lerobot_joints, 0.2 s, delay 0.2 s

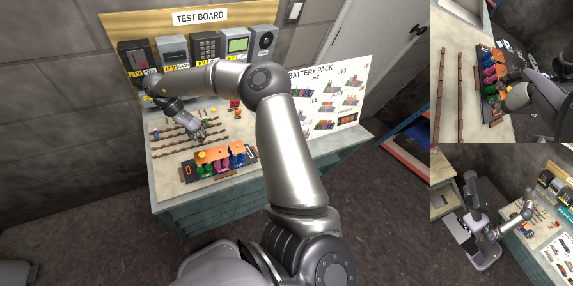R joints 122 18 49 77 130 108 5, 471 -120 966, 1 0 -100, -79 -61 -1, 29, tips 12 19 104, 20 60 105, 6 60 106, -8 33 55. Torso joints 719. Base. Head -25 52. Camera 119 -33 1385, 56 -26 -79, -42 -91 0
{"j1.pos": 121.7, "j2.pos": 17.7, "j3.pos": 49.2, "j4.pos": 77.4, "j5.pos": 130.5, "j6.pos": 108.1, "j7.pos": 4.8, "grip.pos": 36, "thumb_x.pos": 12.1, "thumb_y.pos": 18.7, "thumb_z.pos": 103.9, "index_x.pos": 20.0, "index_y.pos": 59.9, "index_z.pos": 105.0, "middle_x.pos": 5.8, "middle_y.pos": 60.1, "middle_z.pos": 105.6, "ring_x.pos": -8.2, "ring_y.pos": 33.5, "ring_z.pos": 55.1, "t1.pos": 718.9, "forward.pos": 0.0, "left.pos": 0.0, "turn_left.pos": 0.0, "pan.pos": -25.1, "tilt.pos": 52.0}

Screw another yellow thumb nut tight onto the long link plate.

{"j1.pos": 125.8, "j2.pos": 15.6, "j3.pos": 41.3, "j4.pos": 79.4, "j5.pos": 117.0, "j6.pos": 99.5, "j7.pos": -27.5, "grip.pos": 36, "thumb_x.pos": 12.2, "thumb_y.pos": 18.6, "thumb_z.pos": 104.0, "index_x.pos": 20.0, "index_y.pos": 60.0, "index_z.pos": 105.0, "middle_x.pos": 5.9, "middle_y.pos": 59.3, "middle_z.pos": 105.6, "ring_x.pos": -8.1, "ring_y.pos": 33.6, "ring_z.pos": 54.8, "t1.pos": 718.5, "forward.pos": 0.0, "left.pos": 0.0, "turn_left.pos": 0.0, "pan.pos": -25.1, "tilt.pos": 52.0}
